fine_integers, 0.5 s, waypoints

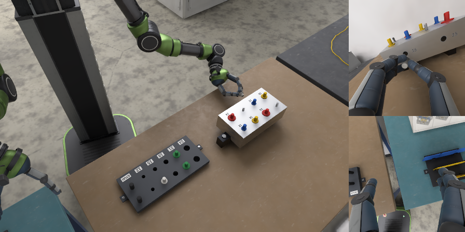R 645 -137 204, 53 2 -85, 14 -99 6, 126, tips 0 -75 146, 12 74 147, -12 74 147. L 364 674 63, 96 29 -3, 25 -85 -47, 1, tips 0 10 145, 12 -8 146, -12 -9 147. Base. Camera 1017 153 896, -58 20 -79, 33 94 0
64486,-13677,20409,29876,2324,8619,12610,0,-7485,14559,1152,7365,14673,-1152,7365,14673,36381,67387,6252,-19241,1821,-17398,140,0,975,14475,1152,-833,14641,-1151,-917,14683,0,0,0

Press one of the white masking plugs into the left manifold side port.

64498,-13642,20408,29874,2325,8619,12610,0,-7483,14560,1151,7360,14675,-1152,7360,14675,39471,68475,6238,-19071,1372,-17052,0,0,475,14249,1151,-434,14483,-1152,-432,14498,-3,-9,-1
